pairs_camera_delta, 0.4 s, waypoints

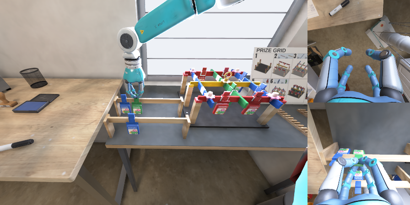R -77 -34 486, -1 80 60, 70 44 -56, 7, tips 0 -11 122, 9 0 123, 0 10 123, -9 0 123. L -393 41 46, 0 79 62, 82 -36 46, 48, tips 0 31 123, 31 0 123, 0 -31 123, -31 0 123. Base. Head -32 38. Camera 1143, 0 -79 -62

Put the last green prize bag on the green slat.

R: position x=+0 y=-12 z=-9 rotation rx=+0.1 ry=+0.3 rz=-0.4 grip=-7 thumb thumb_x=+0 thumb_y=+12 thumb_z=-8 index index_x=-24 index_y=+0 index_z=-15 middle middle_x=+0 middle_y=-21 middle_z=-14 ring ring_x=+22 ring_y=+0 ring_z=-15 | L: position x=+0 y=+0 z=+0 rotation rx=+0.6 ry=+0.5 rz=+0.3 grip=-1 thumb thumb_x=+0 thumb_y=+0 thumb_z=+0 index index_x=+0 index_y=+0 index_z=+1 middle middle_x=+0 middle_y=+0 middle_z=+0 ring ring_x=+0 ring_y=+0 ring_z=+0 | base forward=+0 left=+0 turn_left=+0.0
